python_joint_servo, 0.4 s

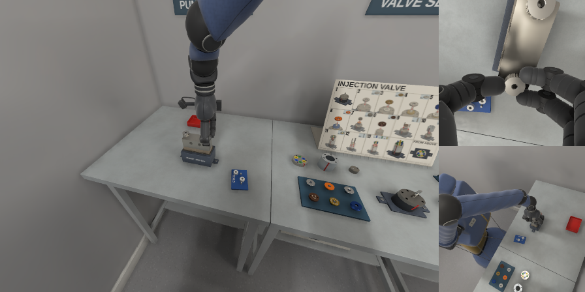R joints 150 2 -136 118 -28 37 -159, 602 70 118, 1 0 -100, 100 0 1, 14, tips 0 -19 158, 15 18 160, -15 16 160. Torso joints 503. Base. Head 3 40. Camera 139 2 478, 76 4 -65, 5 -100 0
arm.servo_j([2.622, 0.035, -2.377, 2.055, -0.484, 0.649, -2.767])
arm.gripper.move(0.014)
arm.move_thumb(0.000, -0.019, 0.158)
arm.move_index(0.015, 0.018, 0.160)
arm.move_middle(-0.015, 0.016, 0.160)
torso.move(0.503)
base.move(0.000, 0.000, 0.000)
head.move(0.053, 0.701)

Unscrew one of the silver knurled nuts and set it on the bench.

arm.servo_j([2.531, 0.111, -2.250, 2.043, -0.680, 0.627, -2.361])
arm.gripper.move(0.023)
arm.move_thumb(0.000, -0.025, 0.158)
arm.move_index(0.015, 0.024, 0.160)
arm.move_middle(-0.015, 0.023, 0.160)
head.move(0.055, 0.701)
